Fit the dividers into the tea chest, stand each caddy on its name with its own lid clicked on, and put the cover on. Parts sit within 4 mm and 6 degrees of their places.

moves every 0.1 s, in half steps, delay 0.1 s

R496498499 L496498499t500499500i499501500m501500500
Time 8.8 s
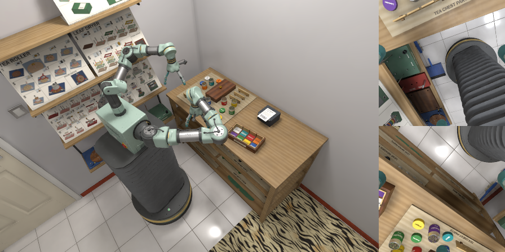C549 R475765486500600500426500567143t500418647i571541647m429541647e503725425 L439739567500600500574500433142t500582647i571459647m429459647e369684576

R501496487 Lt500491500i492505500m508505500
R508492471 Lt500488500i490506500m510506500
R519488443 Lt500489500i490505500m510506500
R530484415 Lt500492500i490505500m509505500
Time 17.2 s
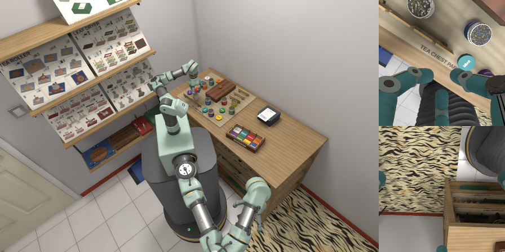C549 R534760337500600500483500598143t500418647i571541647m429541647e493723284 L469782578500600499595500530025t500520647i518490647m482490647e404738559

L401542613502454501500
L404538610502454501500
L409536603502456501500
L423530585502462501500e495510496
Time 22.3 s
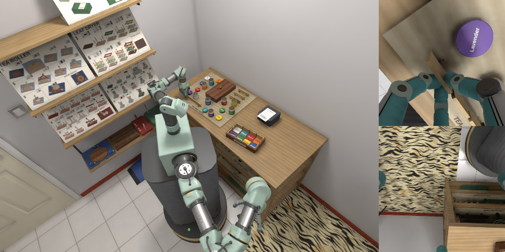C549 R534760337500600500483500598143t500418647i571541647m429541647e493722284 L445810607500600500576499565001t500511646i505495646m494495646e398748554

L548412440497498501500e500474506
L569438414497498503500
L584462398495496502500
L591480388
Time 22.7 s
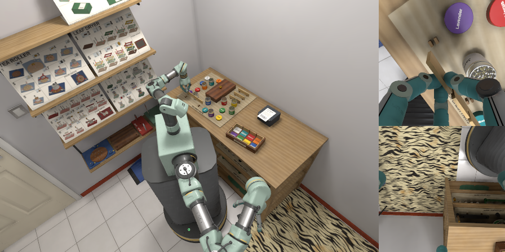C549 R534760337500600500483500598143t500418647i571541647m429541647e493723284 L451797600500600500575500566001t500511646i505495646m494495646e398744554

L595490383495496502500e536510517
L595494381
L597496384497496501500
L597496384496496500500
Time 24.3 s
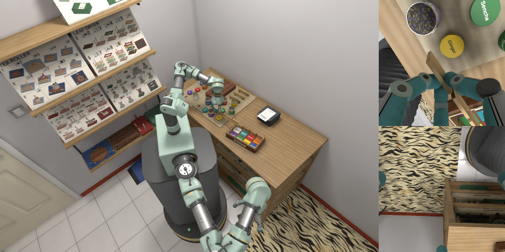C549 R534760337500600500482500598143t500418647i571541647m429541647e493722284 L510794530495600493569508572001t500511646i505495646m494495646e454720568

L595498381496496500500
L595500383496496500500
L594504385496496500500
L582516399496496500500
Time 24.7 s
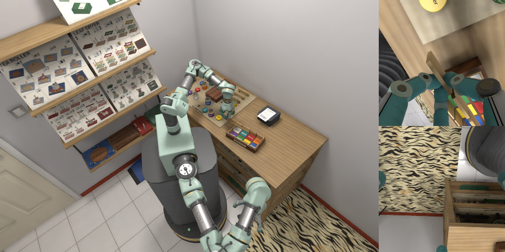C549 R534760337500600500483500598143t500418647i571541647m429541647e493722284 L525795512494599492568510573001t500511646i505495646m494495646e478716562

L562530421
L540534449
L519526473
L506514490498500499500
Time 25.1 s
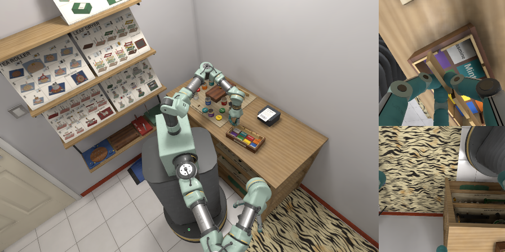C549 R534760337500600500483500598143t500418647i571541647m429541647e492722284 L536798499493599490566512574001t500511646i505495646m494495646e494719553

hold
hold
hold
hold
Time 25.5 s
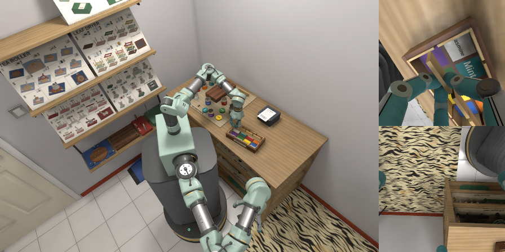C549 R534760337500600500483500598143t500418647i571541647m429541647e492722284 L538800497493599489566512574001t500511646i505495646m494495646e495720552

hold
hold
L497498503
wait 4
L499508502499502497500
L501518503497502497500
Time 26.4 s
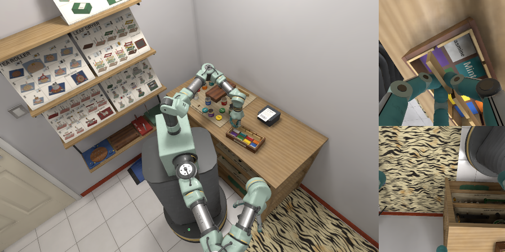C549 R534760337500600500483500598143t500418647i571541647m429541647e492722284 L538800497493599489566512574001t500511646i505495646m494495646e495720553

L501524503
L499522502
L499516502
L497510501
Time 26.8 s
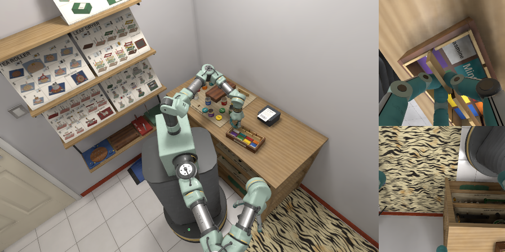C549 R534760337500600500482500598143t500418647i571541647m429541647e492722284 L538803498494599488567512573001t500511646i505495646m494495646e495722553

L499506502
L503504503
L504504506
L504504506501500498500
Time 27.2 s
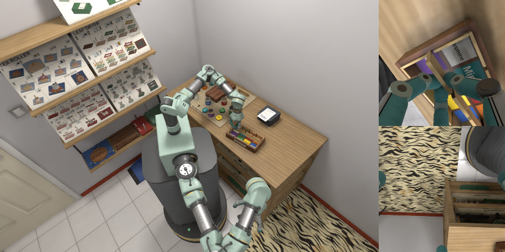C549 R534760337500600500482500598143t500418647i571541647m429541647e492722284 L538805498495599488567512573001t500511646i505495646m494495646e495723553

L499504502509500495500
L495504496517500490500
L492504493523502486500t500485492i484511488e525484482
L489506489526502484500e531480476
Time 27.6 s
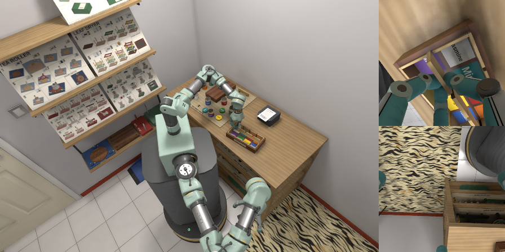C549 R534760337500600500483500598143t500418647i571541647m429541647e492722284 L539805498496600491567509573001t500511646i505495646m494495646e496723552

L491506490520500487500e529486477
L494504493e519494484
L497500497506500496500
L499502497
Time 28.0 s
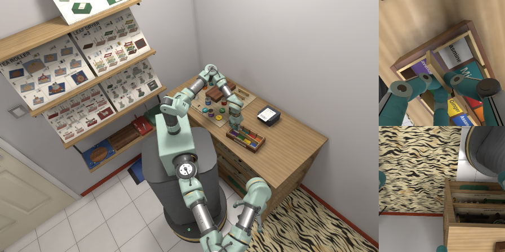C549 R534760337500600500483500598143t500418647i571541647m429541647e492722284 L538806497503600503568496573001t500511646i505495645m494495646e500720549

L497510501497500497500
L495518502494500493500
hold
L494516504
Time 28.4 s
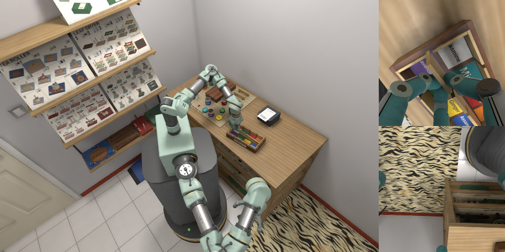C549 R534760337500600500482500598143t500418647i571541647m429541647e492723284 L538806496505600503568494573001t500511646i505495645m494495645e499721549

hold
hold
hold
hold
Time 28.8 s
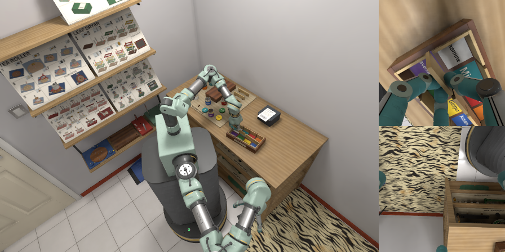C549 R534760337500600500483500598143t500418647i571541647m429541647e493723284 L538807496507600501568494573000t500511646i505496645m494495645e498722550

L497494503
L497478503
L497466503
L497456501
L496464500
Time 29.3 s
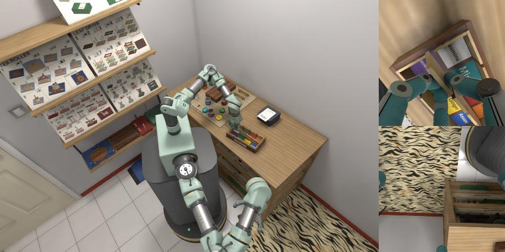C549 R534760337500600500482500598143t500418647i571541647m429541647e493723284 L538805497507600501568495573001t500511646i505496645m494495645e498721551

hold
hold
hold
hold
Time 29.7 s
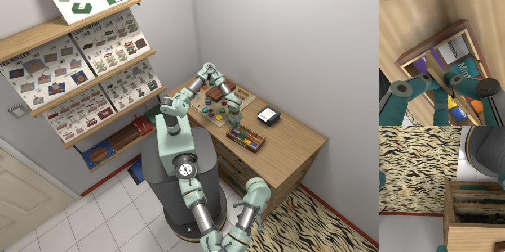C549 R534760337500600500483500598143t500418647i571541647m429541647e492723284 L538801497507600501568495573001t500511646i505496645m494495645e497718551

L500498504486502503500
L501500507474502505500
L503502510465502505500
L502506512464502505500
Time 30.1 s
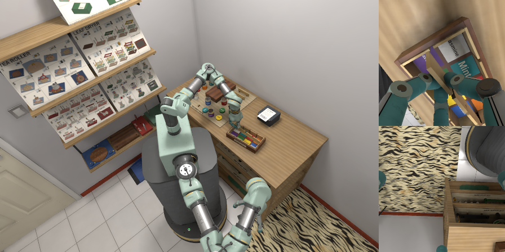C549 R534760337500600500482500598143t500418647i571541647m429541647e492723284 L538801497505600494568501573001t500511646i505496645m494495645e495719553

L503510508473502504500
L500514504
L499516502
L498516499
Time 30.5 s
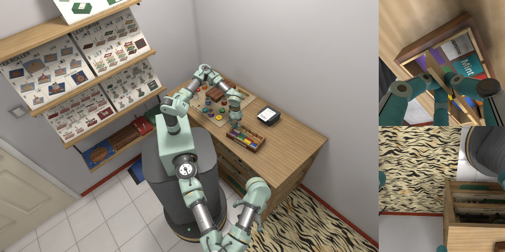C549 R534760337500600500483500598143t500418647i571541647m429541647e492723284 L539803498503598480569512571001t500511646i505496645m494496645e490723556

L497512501
L497510501
L499506502
L501504503
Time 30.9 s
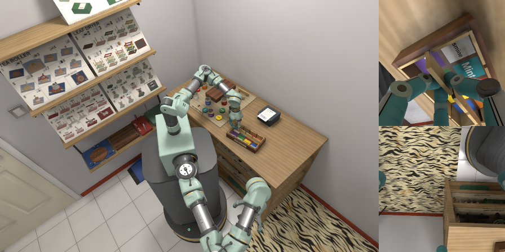C549 R534760337500600500483500598143t500418647i571541647m429541647e492723284 L539805498502598480569513571001t500511646i505496645m494496645e489725556

L504502506
L504502506501500498500
L499502502509500495500
L495502496517502490500
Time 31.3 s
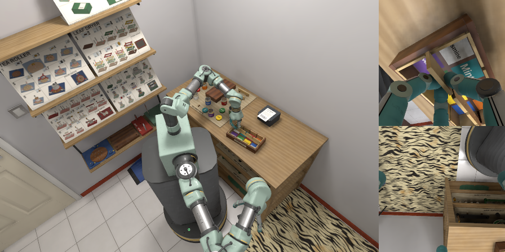C549 R534760337500600500482500598143t500418647i571541647m429541647e492723284 L539806498503598480569513571001t500511646i505495645m494495645e490725556

L493502491523502486500
L492502488526502483500
hold
L497502492512500492500
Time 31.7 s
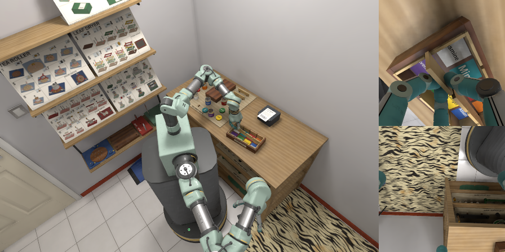C549 R534760337500600500482500598143t500418647i571541647m429541647e493723284 L539807498510599493570498572001t500511646i505496645m494496645e493724554

L499502493
L500504496501500498500
L498512499497500497500
L496520500494500493500e491514505
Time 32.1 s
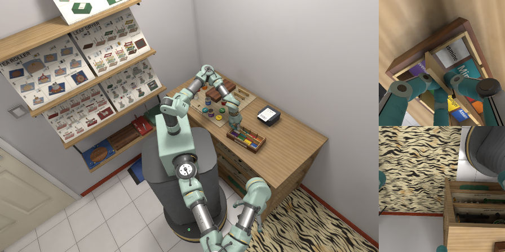C549 R534760337500600500483500598143t500418647i571541647m429541647e493723284 L539807497512599495570495571001t500511646i505496645m494496645e494723554

L495520502
hold
hold
hold
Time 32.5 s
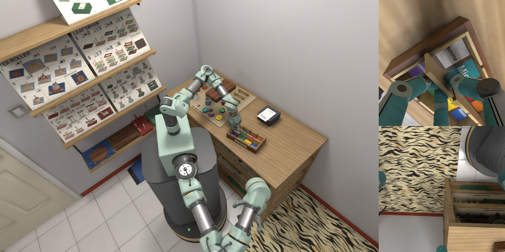C549 R533760337500600500483500598143t500418647i571541647m429541647e493723284 L539808497515599493570495572000t500511646i505496645m494496645e492724555

L495512502
hold
L495508502
L495494502
L495478502
L497464503
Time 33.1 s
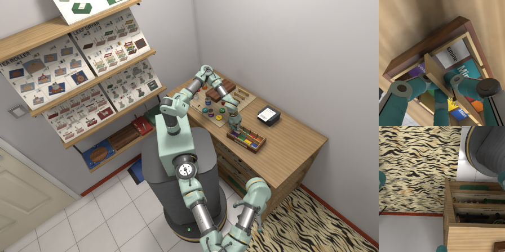C549 R534760337500600500483500598143t500418647i571541647m429541647e493723284 L539808497515599493570495572001t500511646i505496645m494496645e492724555

L497454501
L496464500
hold
hold
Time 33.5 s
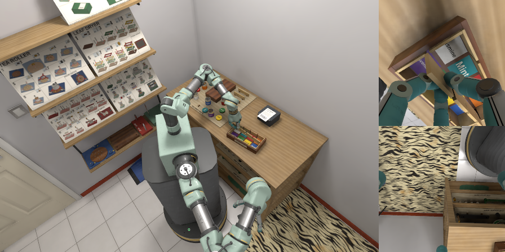C549 R534760337500600500483500598143t500418647i571541647m429541647e492723284 L539803497515599492570495572001t500511646i505496645m494496645e491722555

hold
hold
hold
L499498502485498500500
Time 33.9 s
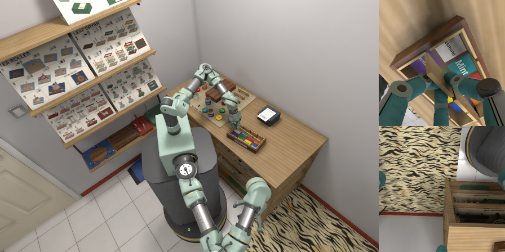C549 R534760337500600500483500598143t500418647i571541647m429541647e493723284 L539802497515599492570495572001t500511646i505496645m494496645e491721555

L499500502472496500500
L501504503463494500500
L501508503461494500500
L501514503470496499500
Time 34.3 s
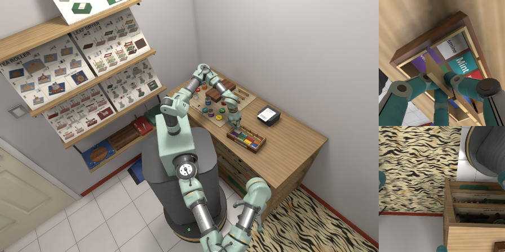C549 R534760337500600500482500598143t500418647i571541647m429541647e492723284 L539802497514597483569503573001t500511646i505496645m494496645e486724558

L499518502
L498518499492498499500
L498518499
L498514499
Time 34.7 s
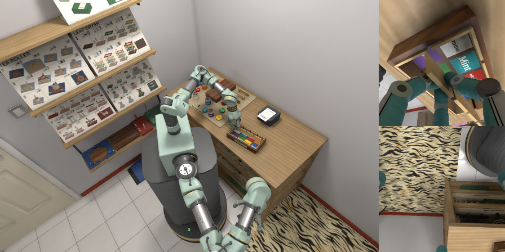C549 R534760337500600500483500598143t500418647i571541647m429541647e492723284 L539805496515594471567512573001t500511646i505496645m494496645e482728560

L498510499
L499506502
L500504504
L502502505
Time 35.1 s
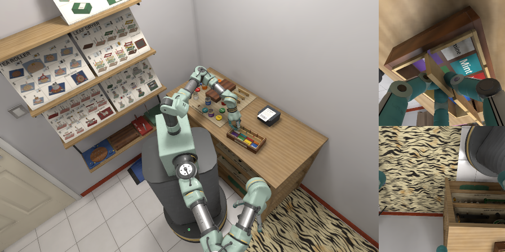C549 R534760337500600500483500598143t500418647i571541647m429541647e493723284 L539807496515594470567512573001t500511646i505496645m494496645e482729560

L504504506
L501504503509500495500
L497502497517500490500e519492490
L492500493525500486500
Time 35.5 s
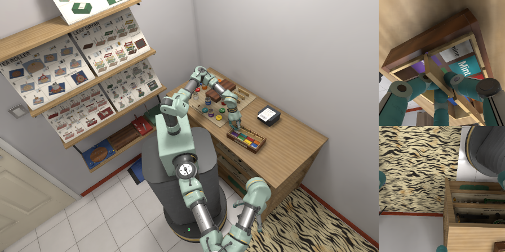C549 R534760337500600500483500598143t500418647i571541647m429541647e493723284 L540808497515594471567512573001t500511646i505495645m494496645e482729560

L491500490526500484500
L495500491520500489500
L496500494512500492500
L500498496
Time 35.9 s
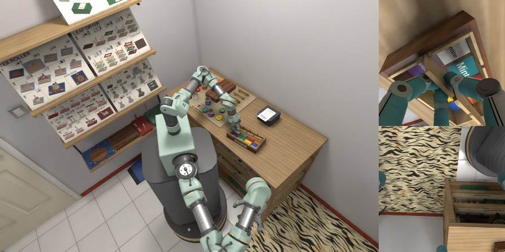C549 R534760337500600500483500598143t500418647i571541647m429541647e493723284 L539808496522596483567498574001t500511646i505495645m494496645e485728559

L499500497
L498508499497502497500
L497516501496502494500
L497516503
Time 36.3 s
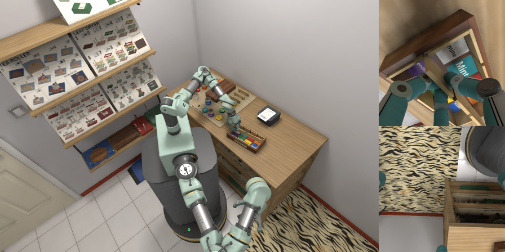C549 R534760337500600500482500598143t500418647i571541647m429541647e493723284 L539809495524596485567495574001t500511646i505495645m494496645e486728558

L497510503497500497500
hold
L497500501
hold
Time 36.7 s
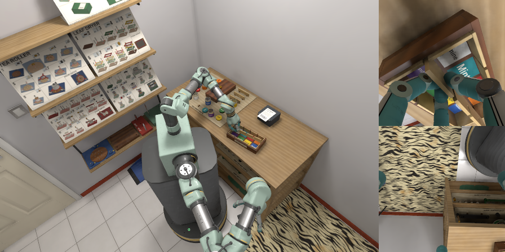C549 R534760337500600500482500598143t500418647i571541647m429541647e493723284 L539811496526595483568495574001t500511646i505495645m494496645e485730559

hold
L497482501
L497466501
L497454501
L498454499
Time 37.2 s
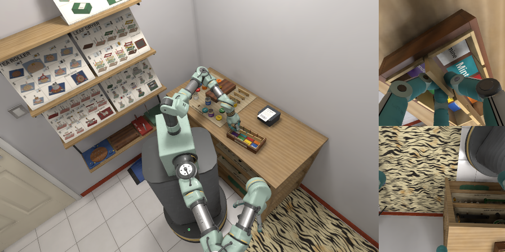C549 R534760337500600500483500598143t500418647i571541647m429541647e493723284 L539809496526595483567495574001t500511646i505495645m494496645e484729559

L498466499
hold
hold
L497494501
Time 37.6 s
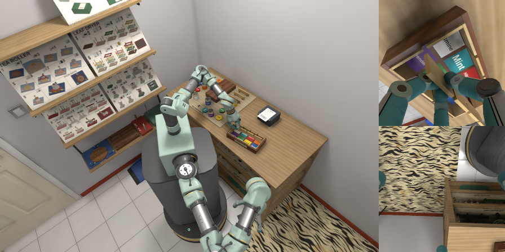C549 R534760337500600500483500598143t500418647i571541647m429541647e493723284 L539804496526595483567495574001t500511646i505495645m494496645e484727560

hold
hold
L497498503490502509500e499494504
L498500506480504518500
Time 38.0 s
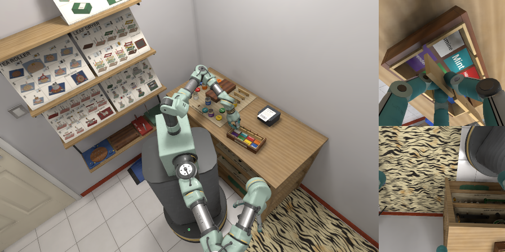C549 R534760337500600500483500598143t500418647i571541647m429541647e493723284 L539803496526595483568495574001t500511646i505495645m494496645e483726560

L500506506477504519500
L500512504481502516500
L499514502
L498516499
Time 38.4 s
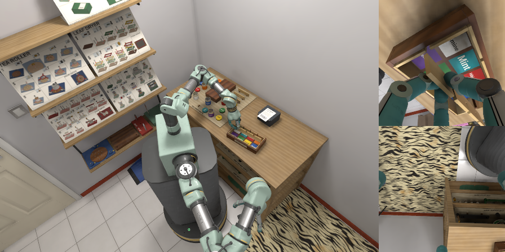C549 R534760337500600500482500598143t500418647i571541647m429541647e492722284 L539805496517595473569509572001t500511646i505495645m494496645e482726560

L498512499
L498510499
L499506502
L500504504
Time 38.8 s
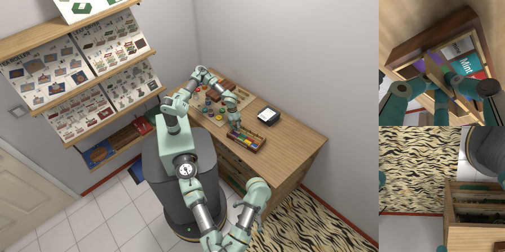C549 R534760337500600500482500598143t500418647i571541647m429541647e492722284 L539807496516594471568511572001t500511646i505495645m494496645e483728560

L502504505
L503506508503500499500
L499504502509500495500
L497504497517502490500
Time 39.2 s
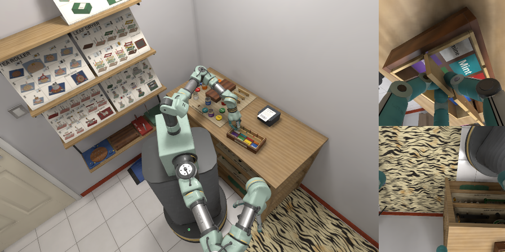C549 R534760337500600500483500598143t500418647i571541647m429541647e492722284 L539808497516595472569510572001t500511646i505495645m494496645e483728560

L492502493523502486500
L493500491526500484500
L495500491520500487500
L499498493
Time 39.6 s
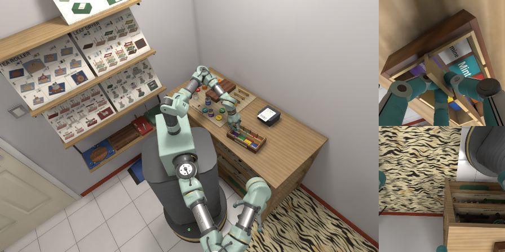C549 R534760337500600500482500598143t500418647i571541647m429541647e493722284 L539808496522596482569498572001t500511647i505496645m494496645e485728559

L500498496
L500500496
L498508499497500497500
L496516500495500496500
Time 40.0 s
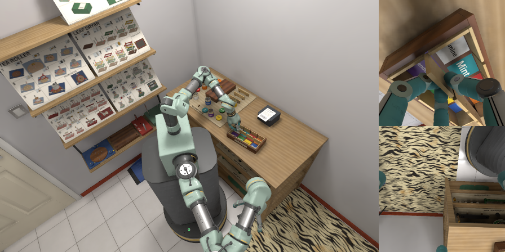C549 R534760337500600500482500598143t500418647i571541647m429541647e492722284 L539809496524596486569493572001t500511647i505496645m494496645e487728558

L495516502493500495500
hold
hold
hold
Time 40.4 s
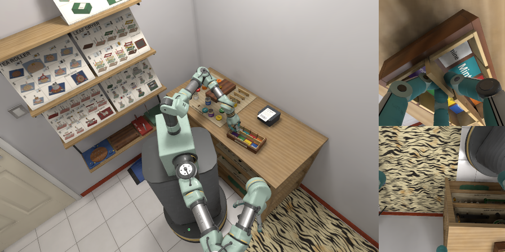C549 R534760337500600500483500598143t500418647i571541647m429541647e492722284 L539811495526595483569494572001t500511647i505496645m494496645e485730559

hold
L498506499
L498512499499498497500
L498512499
hold
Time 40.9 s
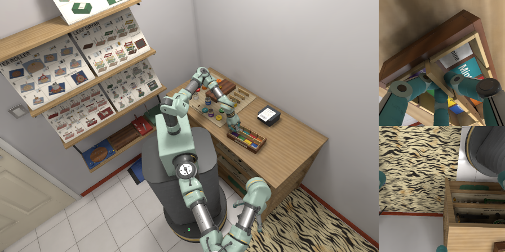C549 R534760337500600500483500598143t500418647i571541647m429541647e492722284 L539812495526595483569494572001t500511647i505496645m494496645e485730559

hold
hold
hold
L497494501e505490498
L497488501e503490499
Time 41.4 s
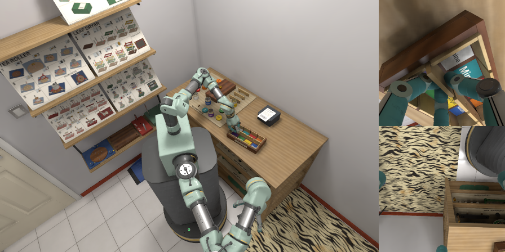C549 R534760337500600500483500598143t500418647i571541647m429541647e492722284 L539813495527595483568493573001t500511647i505496645m494496645e485731559

Le503490499
hold
hold
L498496499
